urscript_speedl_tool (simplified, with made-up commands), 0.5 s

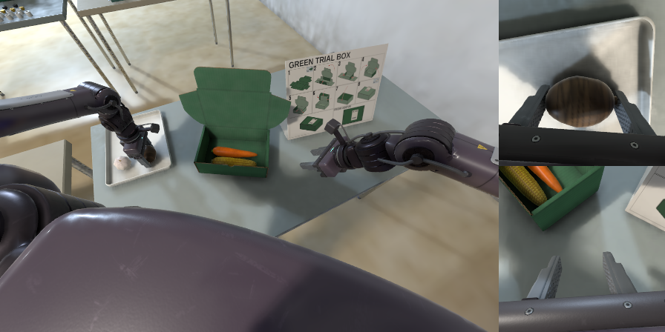R 190 492 308, -37 82 44, 66 -10 75, 50. L -401 619 402, 0 100 0, 13 0 -99, 77. Base. Camera 1440, 0 87 50, 100 0 0

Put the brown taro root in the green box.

right: speedl(in_tool([0.000, 0.000, 0.000, 0.00, 0.00, 0.00]), a=5)
right: rq_move(139)
left: speedl(in_tool([0.008, 0.000, -0.058, 0.00, 0.00, -0.02]), a=5)
left: rq_move(87)
set_base([0.000, 0.000, 0.000])
